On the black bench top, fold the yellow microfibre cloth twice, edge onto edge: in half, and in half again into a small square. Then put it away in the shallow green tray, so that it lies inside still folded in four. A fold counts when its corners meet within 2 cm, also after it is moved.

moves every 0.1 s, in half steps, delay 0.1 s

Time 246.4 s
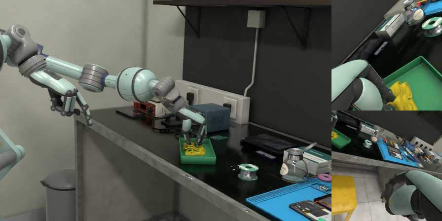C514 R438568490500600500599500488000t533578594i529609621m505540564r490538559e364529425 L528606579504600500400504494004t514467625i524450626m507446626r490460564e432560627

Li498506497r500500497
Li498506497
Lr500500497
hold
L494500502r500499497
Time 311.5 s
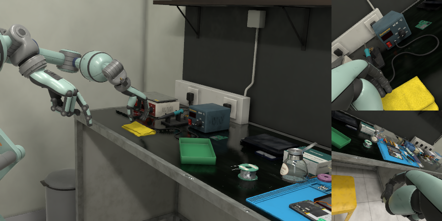C514 R438568490500600500599500488000t533578594i529609621m505540564r490538559e364529425 L476602639500600500418500443034t515478624i523429625m506429625r490460566e395553686

L502532504
L498528501500502500500
L498518501
L498510501
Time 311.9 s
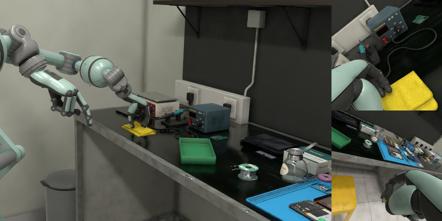C514 R438568490500600500599500488000t533578594i529609621m505540564r490538559e364529425 L477608640500600500416500445034t515478624i523429625m506429625r490460566e395555686

L496504502
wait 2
Li500499500
hold
L496502500500506500500m500500501
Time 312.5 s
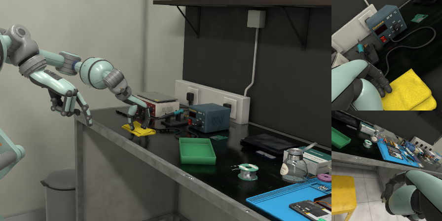C514 R438568490500600500599500488000t533578594i529609621m505540564r490538559e364529425 L477609640500600500416500445034t515478624i523429625m506429625r490460566e395555686

L496502500500512500500
L493500499498522501500i501500500
L490500498498530501500m501499500
L490502496500534500500
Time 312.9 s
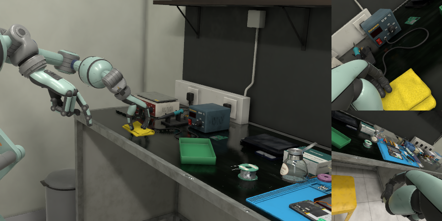C514 R438568490500600500599500488000t533578594i529609621m505540564r490538559e364529425 L476609639500600500409500458034t515478624i524429625m506429626r490460566e392553688

L490502496500536500500
L490500496498538501500
L490500496498538501500t500500501
L490500496498538501500
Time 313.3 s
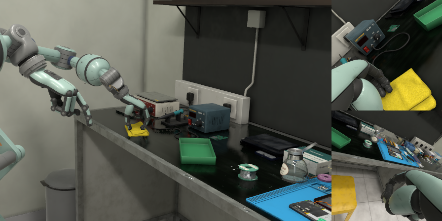C514 R438568490500600500599500488000t533578594i529609621m505540564r490538559e364529425 L475609638500600500401500483034t515477624i524429625m507429625r490460566e388549691

L490502498500538500500i499500501m499500501
L491502499500538500500t500501500
L493502499500538500500
L496502500498538501500m500499500
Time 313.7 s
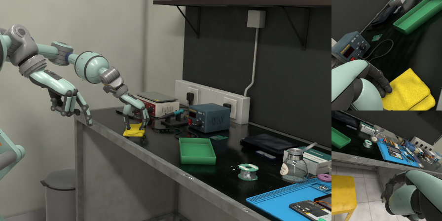C514 R438568490500600500599500488000t533578594i529609621m505540564r490538559e364529425 L474609637500600501401500511034t515477625i523429626m506429626r490460566e385545694

L496502502498538501500
L496502502498538501500i500500499
L496502502500538500500
L496502502500538500500
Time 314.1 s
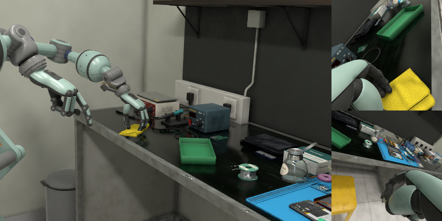C514 R438568490500600500599500488000t533578594i529609621m505540564r490538559e364529425 L474609637500600500407500537034t515478625i523429625m506429625r490460566e383543694

L496502502500538500500t499501499i501500500
L499502503500536500500
L501502502499538503500
L502500504499538503500
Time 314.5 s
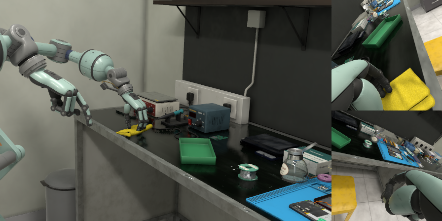C514 R438568490500600500599500488000t533578594i529609621m505540564r490538559e364529425 L474609638500600500420500561034t515478624i524429625m506429625r490460566e384544694

L502500504500538500500m500498500
L501498502499534498500
L501494502498530501500
L501488502498522501500t500499500m501500500
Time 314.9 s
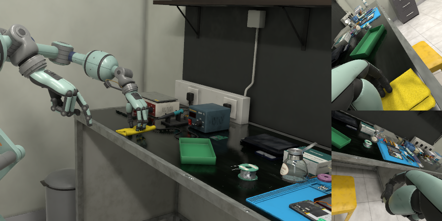C514 R438568490500600500599500488000t533578594i529609621m505540564r490538559e364529425 L475608638500600500438500578035t515478624i524429625m506428625r490460566e386546693

L501480502500512500500t501492499i499504499m500504499r500500498
L499470503t502486497i499507498m500508498r500500497
L498464501500502500500t500501501i500499501m500500501r500500501
L496468502i500496501m500497501r500500502
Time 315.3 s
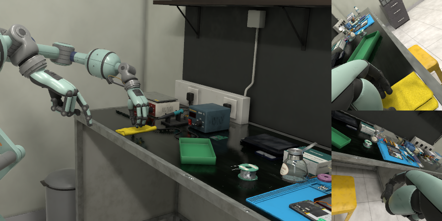C514 R438568490500600500599500488000t533578594i529609621m505540564r490538559e364529425 L475603638500600500442500582021t516469623i523433624m506433624r490460564e387545692

L496480502
L496490502
hold
L498498501t500501500
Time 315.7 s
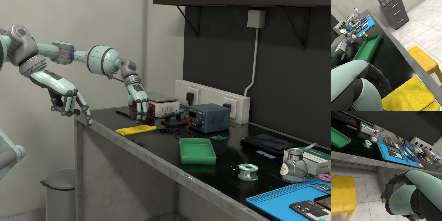C514 R438568490500600500599500488000t533578594i529609621m505540564r490538559e364529425 L475601638500600500442500582033t515477625i523429625m506429625r490460566e387545693

hold
L498498501500498500500t500502500i500499500m500499500
L496498502500494500500t500503500i500497500m500497500
L496498500500488500500m500497500
L493496499500480500500
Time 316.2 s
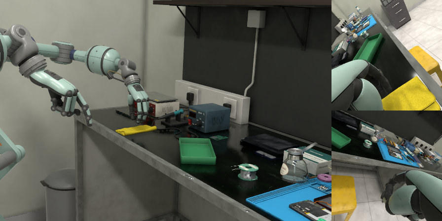C514 R438568490500600500599500488000t533578594i529609621m505540564r490538559e364529425 L475600638499600500439500579038t515480625i523426625m506427625r490460566e386544693

L493496499502472499500
L493496499501466497500
L493496499499464498500
L493496499500464500500
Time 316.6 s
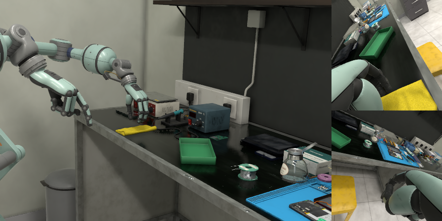C514 R438568490500600500599500488000t533578594i529609621m505540564r490538559e364529425 L474600638500600500423500563039t515480625i523426625m506426625r490460566e383542695

L493496499500462500500
L492496497500462500500
L492496497500462500500
L493496499500462500500
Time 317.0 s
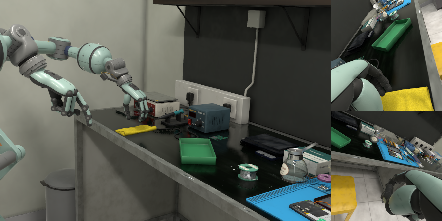C514 R438568490500600500599500488000t533578594i529609621m505540564r490538559e364529425 L473599637500600500408500540039t515480625i523426625m506426625r490460566e382540695

L493494499500462500500
L493494499500462500500
L492496497500464500500e527518487
L492496497500464500500
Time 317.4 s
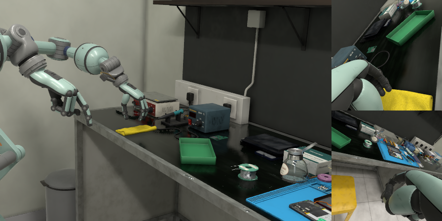C514 R438568490500600500599500488000t533578594i529609621m505540564r490538559e364529425 L472599637500600500401500514039t515480625i523426625m506426625r490460566e383541695

L495494498502464499500
L493494499500462500500
L493494499500462500500
L492496497500464500500
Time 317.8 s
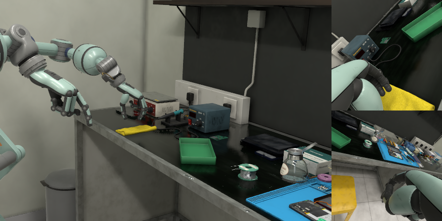C514 R438568490500600500599500488000t533578594i529609621m505540564r490538559e364529425 L471598636500600500401500487039t515480625i523426625m506426625r490460566e386543693

L492496497502464499500
L492496497502464499500
L495496498500464500500
L495496498500464500500
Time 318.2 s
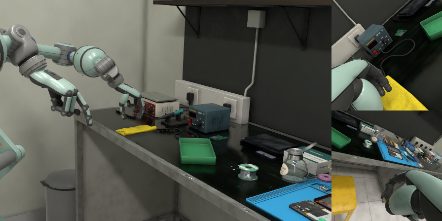C514 R438568490500600500599500488000t533578594i529609621m505540564r490538559e364529425 L470597635500600500408500462039t515480625i523426625m506426625r490460566e391547690

L495496498500468500500
L495496498502478499500
L496496500502486499500
hold
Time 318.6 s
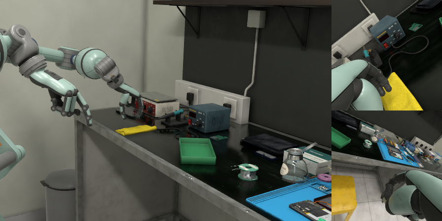C514 R438568490500600500599500488000t533578594i529609621m505540564r490538559e364529425 L470597635500600500416500446039t515480625i523426625m506426625r490460566e395550687

L496498502500498500500
hold
hold
L501504502500498500500
L506510504500496500500
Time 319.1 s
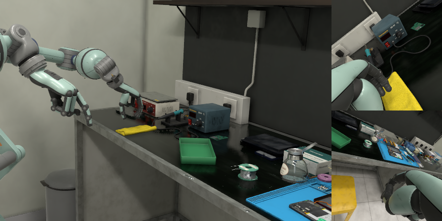C514 R438568490500600500599500488000t533578594i529609621m505540564r490538559e364529425 L470597635500600500417500445039t515480625i523426625m506426625r490460566e395551687

L511518506500494500500
L516524508500492500500
L516528508500490500500
L514528507500492500500
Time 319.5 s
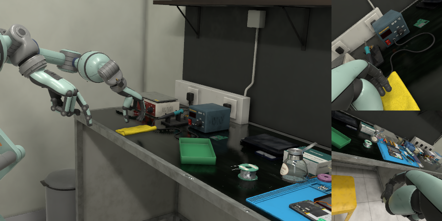C514 R438568490500600500599500488000t533578594i529609621m505540564r490538559e364529425 L473602636500600500420500440039t515480625i523426625m506426625r490460566e397553685

L509526505
L503524503499498498500
L498520501499498498500
L498518501
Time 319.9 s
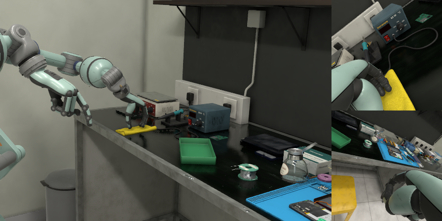C514 R438568490500600500599500488000t533578594i529609621m505540564r490538559e364529425 L475607637500600500421500438039t515480625i523426625m506426625r490460566e397556684

L498512501
L498508501
hold
L496504502
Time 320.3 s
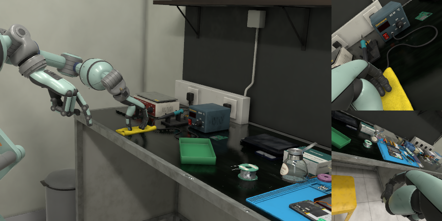C514 R438568490500600500599500488000t533578594i529609621m505540564r490538559e364529425 L475609637500600500422500438039t515480625i523426625m506426625r490460566e397556684

Lt501501500
Lm500499501
Lt501497500i500501501m500501501
Lt500495500i500504500m500504500
Lt500495500i500505500m500505500
Lt500495500i500506500m500505500
Lt500495500i500505500m500505500
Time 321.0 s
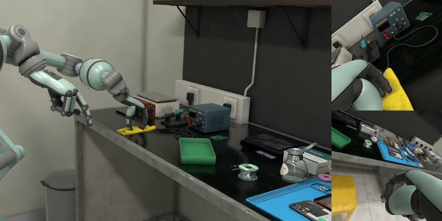C514 R438568490500600500599500488000t533578594i529609621m505540564r490538559e364529425 L475609637501600500422500438031t515476624i523430625m506430625r490460566e397556684

Li500505500m500505500
Lt500495500i500506500m500505500
Lt500495500i500505500m500505500
Lt500495500i500505500m500505500
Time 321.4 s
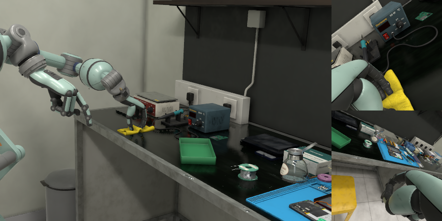C514 R438568490500600500599500488000t533578594i529609621m505540564r490538559e364529425 L475609637500600500422500438020t515472625i523437626m506436625r490460566e397556684

Lt500495500i500506500m500505500
Lt500495500i500505500m500505500
Lt500494500i500506500m500505500
Lt500493499i500506499m500505500
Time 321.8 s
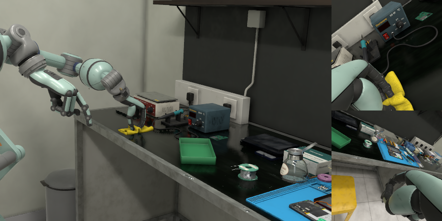C514 R438568490500600500599500488000t533578594i529609621m505540564r490538559e364529425 L475609637500600500422500438011t515468625i524442626m507442625r490460566e397556684

Lt500496499i500507499m500506500
Lt501498499i500507499m500506499
Li500507499m499507499
Li499507498m499507499
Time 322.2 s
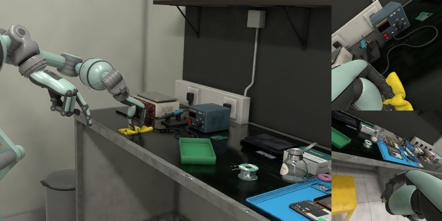C514 R438568490500600500599500488000t533578594i529609621m505540564r490538559e364529425 L475609637501600500422500438007t514468625i525447626m507445626r490460566e397556684

Lm499507499
Lt501491498m500503498
Lt502485496i498506498m499505496r500500498
Lt502479494i497508497m499507495r500500497
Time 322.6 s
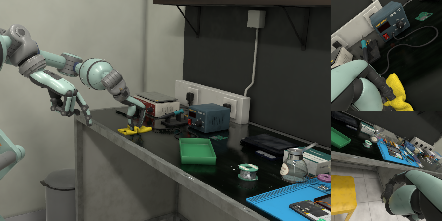C514 R438568490500600500599500488000t533578594i529609621m505540564r490538559e364529425 L475609637500600500422500438006t514469625i525450626m506448626r490460566e397556684

Lm499508496r500500497
Lr500500497
Lr500500497
Lr500500497
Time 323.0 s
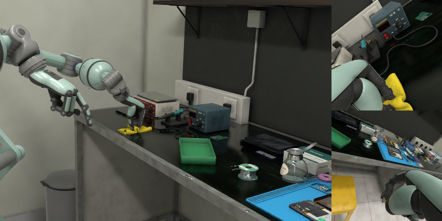C514 R438568490500600500599500488000t533578594i529609621m505540564r490538559e364529425 L475609637500600500422500438004t514468625i524450626m506448626r490460562e397556684

Lr500500497
L496502502r500499497
L496498502r500499497
L496490502
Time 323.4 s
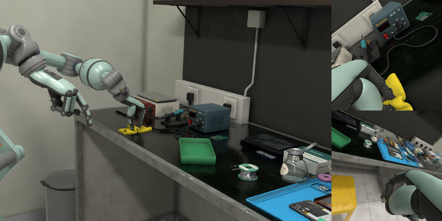C514 R438568490500600500599500488000t533578594i529609621m505540564r490538559e364529425 L475609637500600500422500438004t514468625i524450626m506448626r490459558e397556684

L498478501r500499498
L498466501i497509497e516494491
L498456501r500498499
L498450501
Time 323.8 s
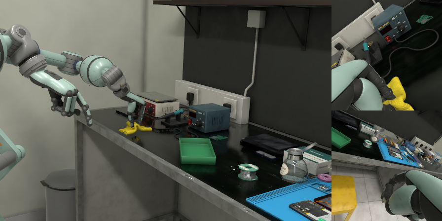C514 R438568490500600500599500488000t533578594i529609621m505540564r490538559e364529425 L475603637500600500422500438004t514468625i523450626m506448626r490458556e397554685

L497448499m500509496
L496446500
L488450498497502503500t503480494i498509497
L480458493495502509500
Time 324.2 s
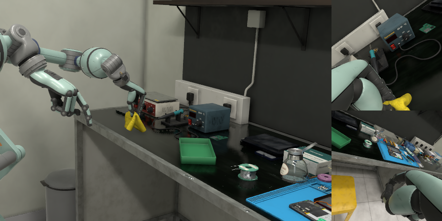C514 R438568490500600500599500488000t533578594i529609621m505540564r490538559e364529425 L474592637499600499421499438004t514468625i523450625m507449626r490457556e398551685

L468468485490504513500
L457478479487504516500
L449486476488506518500
L445492471488506518500
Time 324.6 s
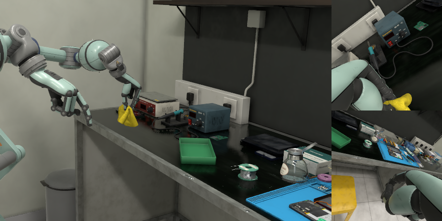C514 R438568490500600500599500488000t533578594i529609621m505540564r490538559e364529425 L466587632489599492420486441004t514469625i524450626m508449626r490457556e397548686

L444498469488504518500
L445502466489504515500
L448504468489504515500
L452504472491504515500
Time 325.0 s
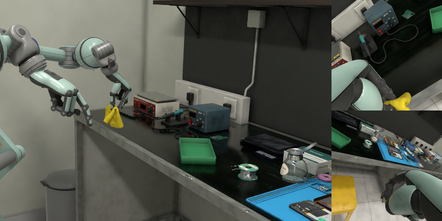C514 R438568490500600500599500488000t533578594i529609621m505540564r490538559e364529425 L454588625477596485421472446004t514469625i524451625m507449626r490457556e396549687

L464502480493504509500
L475500487494502507500m498508496
L487498495e516504487
L495498498
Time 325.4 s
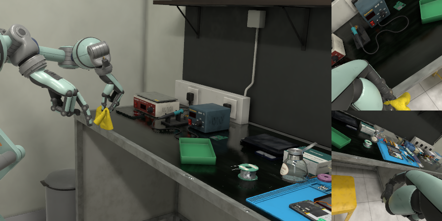C514 R438568490500600500599500488000t533578594i529609621m505540564r490538559e364529425 L449588621471594481422466448004t514469625i524451625m506449626r490457556e396548687

hold
hold
hold
hold
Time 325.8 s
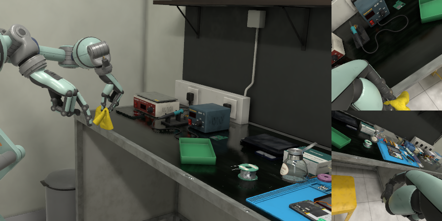C514 R438568490500600500599500488000t533578594i529609621m505540564r490538559e364529425 L449588621471594481422466448004t514469625i524451625m506449626r490457556e396548687

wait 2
L493504499
L487510495499500503500
L482518492497500503500
L480528489495500504500
L486538493496500506500
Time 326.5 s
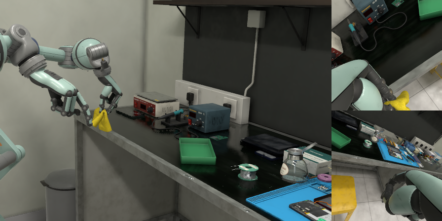C514 R438568490500600500599500488000t533578594i529609621m505540564r490538559e364529425 L446591620470593480422464449004t514469625i524451625m506449626r490457556e395549687

L493546499496500506500
L499548503496500506500
L505546507
L513536510499500503500
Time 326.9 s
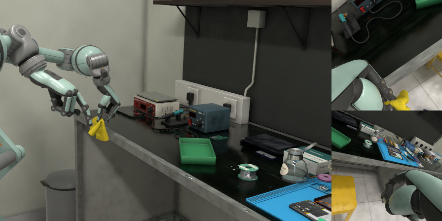C514 R438568490500600500599500488000t533578594i529609621m505540564r490538559e364529425 L446601619466591478424459450004t514469625i524451625m506450626r490457556e394552687

L519524514
L525514518498500501500
L529506523
L531500522
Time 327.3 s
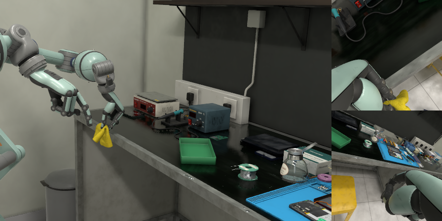C514 R438568490500600500599500488000t533578594i529609621m505540564r490538559e364529425 L450606622464591477424458450004t514469625i524451625m506450626r490457556e394553687

L531500522
L531500522
L531498524
L531498524
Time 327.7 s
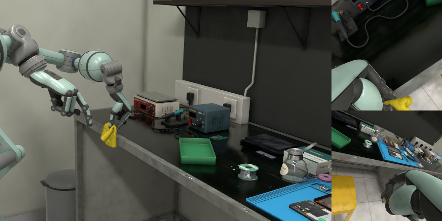C514 R438568490500600500599500488000t533578594i529609621m505540564r490538559e364529425 L458606627465591477424458450004t514469625i524451625m506450626r490457556e395553686

L531498522
L531498522
L531498522
L531498522
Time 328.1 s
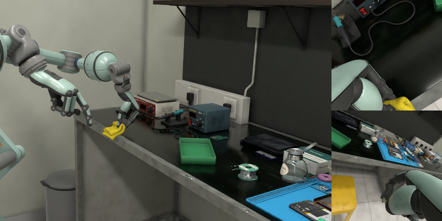C514 R438568490500600500599500488000t533578594i529609621m505540564r490538559e364529425 L465606632465591477424458450004t514469625i524451625m506450626r490457556e397553685

L531500522
L531500524
L531498524
L529498523
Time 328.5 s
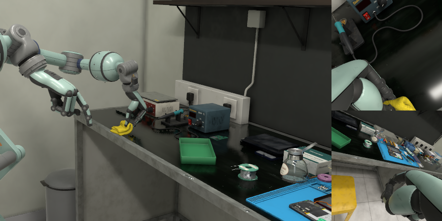C514 R438568490500600500599500488000t533578594i529609621m505540564r490538559e364529425 L472606636464591477424458450004t514469625i524451625m506450626r490457556e399554683

L525498520
L519498514
L513498510
hold
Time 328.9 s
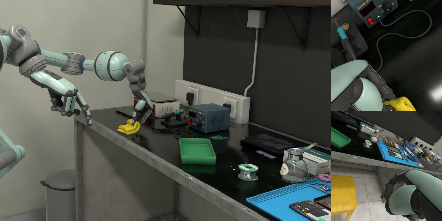C514 R438568490500600500599500488000t533578594i529609621m505540564r490538559e364529425 L477606640465591477424458450004t514469625i524451625m506450626r490457556e401555682

hold
hold
L496492500
L496484500
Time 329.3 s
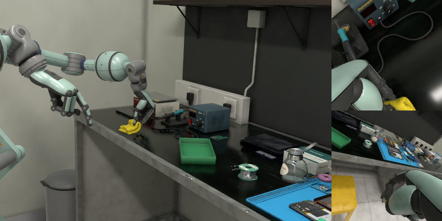C514 R438568490500600500599500488000t533578594i529609621m505540564r490538559e364529425 L478605640465591477424458450004t514469625i524451625m506450626r490457556e401554682

L495472498
L491464495
L489456489500502500500e522488486
L489450485e525490483
